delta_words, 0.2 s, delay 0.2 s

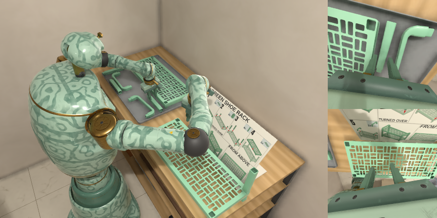R 127 810 789, -1 100 0, 74 0 -67, 42. L -76 984 1175, 10 99 6, -84 12 -52, 30. Base. Camera 1825, -1 68 73, 100 1 0

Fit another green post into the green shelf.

L right 1 down 9 near 2 open 4 B500500500
